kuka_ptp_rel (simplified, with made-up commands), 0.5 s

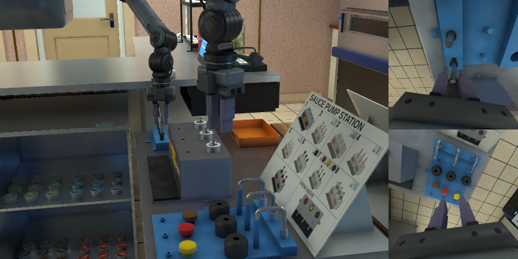R joints 97 68 -110 111 -77 -2 -77, 415 -384 274, 0 0 -100, 49 -87 0, 29. L joints 78 55 -123 109 -45 -11 32, 343 266 94, -5 -17 -98, 96 -27 0, 26. Torso joints 580. Base. Camera 217 -1286 561, 15 94 -31, 99 -16 -2

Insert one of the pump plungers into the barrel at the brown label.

L: PTP_REL {A1 -0.01, A2 -0.04, A3 -0.03, A4 -0.06, A5 -0.01, A6 0.04, A7 -0.03}
L: GRIP(6.7)
